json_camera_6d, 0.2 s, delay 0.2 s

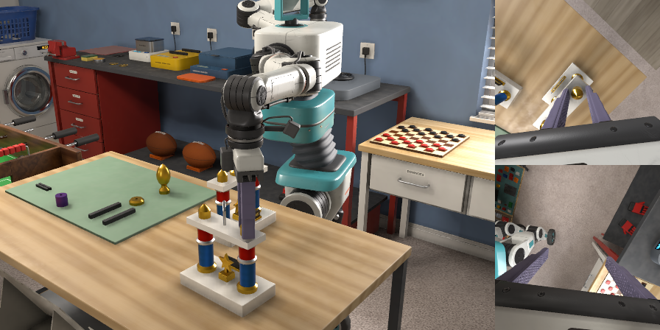R 280 -406 2231, 1 94 35, 40 -33 85, 128. L -2 117 1046, 1 93 36, 13 35 -93, 37. Base. Camera 1506, -1 -94 -35
{"right": {"position": [0.280, -0.406, 2.231], "rotation": [-0.915, -0.131, 0.381, 0.403, -0.329, 0.854], "gripper": 0.128}, "left": {"position": [-0.002, 0.117, 1.046], "rotation": [0.991, -0.060, 0.119, 0.132, 0.351, -0.927], "gripper": 0.037}, "base": [0.000, 0.000, 0.000]}

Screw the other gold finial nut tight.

{"right": {"position": [0.280, -0.406, 2.231], "rotation": [-0.915, -0.131, 0.381, 0.403, -0.329, 0.854], "gripper": 0.128}, "left": {"position": [-0.002, 0.117, 1.047], "rotation": [0.533, -0.305, 0.789, 0.846, 0.175, -0.504], "gripper": 0.037}, "base": [0.000, 0.000, 0.000]}
